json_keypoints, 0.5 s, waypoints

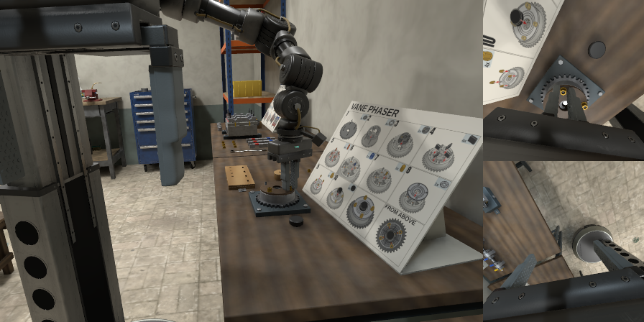R 349 -451 296, 0 0 -100, -100 -9 0, 110. L 468 142 66, 0 0 -100, -74 -67 0, 16. Base. Camera 493 -627 352, -19 94 -27, 98 19 -3
{"right": {"points": [349.9, -451.3, 416.0, 414.2, -445.4, 295.8, 284.7, -456.8, 296.2]}, "left": {"points": [467.5, 142.5, 186.1, 454.2, 129.8, 66.1, 480.8, 154.0, 66.0]}, "base": [0.0, 0.0, 0.000]}

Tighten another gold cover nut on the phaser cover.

{"right": {"points": [349.8, -451.2, 416.0, 414.1, -445.3, 295.8, 284.6, -456.7, 296.2]}, "left": {"points": [467.3, 143.1, 185.9, 473.1, 125.5, 65.9, 462.0, 159.7, 65.8]}}
